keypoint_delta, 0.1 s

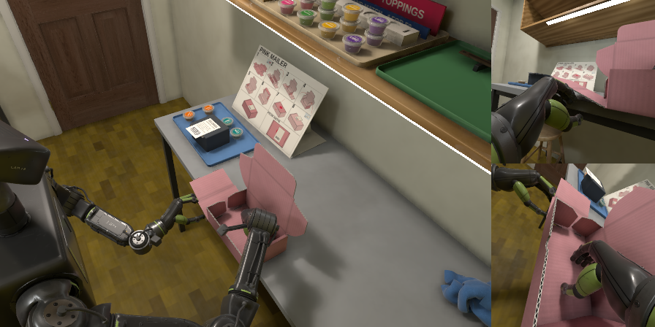R 14 957 699, 3 100 1, -20 -1 98, 53, tips 17 13 124, 21 80 126, 4 81 125, -12 81 121, -27 83 109. L -151 987 826, 90 33 28, -3 70 -72, 29, tips 15 -24 124, 21 -68 125, 4 -69 125, -13 -70 122, -27 -72 109. Base. Camera 1775, 0 68 73, 100 0 0

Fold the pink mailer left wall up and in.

R499513498502498491500501502t503496500i499503500m500500500r500500500l500500500 L503484496499503497500497504t500500500i500499500m500499500l500500500
